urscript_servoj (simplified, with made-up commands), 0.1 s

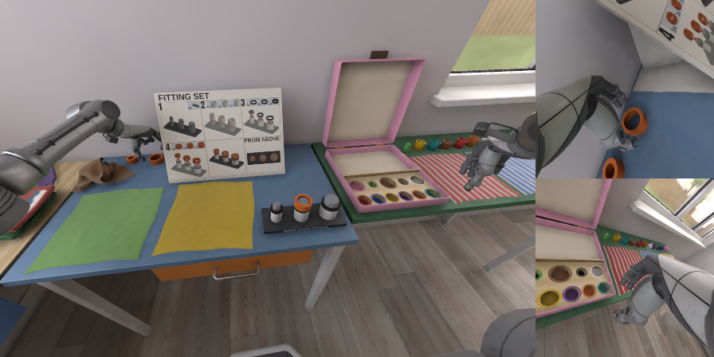R joints 115 122 -112 114 -110 72 -119, 442 -580 907, 0 0 -100, 71 -71 0, 50, tips 13 17 134, 25 84 135, 7 84 135, -11 44 71. L joints 67 50 -51 58 94 -57 -33, 840 346 799, 11 0 -99, -70 71 -7, 69, tips 12 -8 134, 26 -94 136, 7 -93 135, -11 -44 71. Torso joints 543. Base. Head -8 42. Camera 137 -13 1248, 73 -10 -67, -14 -99 0
right: servoj([2.0041, 2.1309, -1.9528, 1.9935, -1.9146, 1.2492, -2.0731])
right: rq_move(131)
right: set_thumb([0.013, 0.017, 0.134])
right: set_index([0.025, 0.084, 0.135])
right: set_middle([0.007, 0.084, 0.135])
right: set_ring([-0.011, 0.044, 0.071])
left: servoj([1.1748, 0.8786, -0.8981, 1.0155, 1.6358, -0.9916, -0.5737])
left: rq_move(85)
left: set_thumb([0.012, -0.008, 0.134])
left: set_index([0.026, -0.094, 0.136])
left: set_middle([0.007, -0.093, 0.135])
left: set_ring([-0.011, -0.044, 0.071])
set_torso([0.543])
set_base([0.000, 0.000, 0.0000])
set_head([-0.1389, 0.7313])

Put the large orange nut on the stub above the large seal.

right: rq_move(130)
right: set_middle([0.008, 0.084, 0.135])
left: servoj([1.1626, 0.8774, -0.8991, 1.0258, 1.6296, -0.9804, -0.5684])
left: rq_move(83)
left: set_index([0.026, -0.093, 0.136])
left: set_ring([-0.011, -0.044, 0.070])
set_base([0.000, 0.000, 0.0002])
set_head([-0.1364, 0.7296])
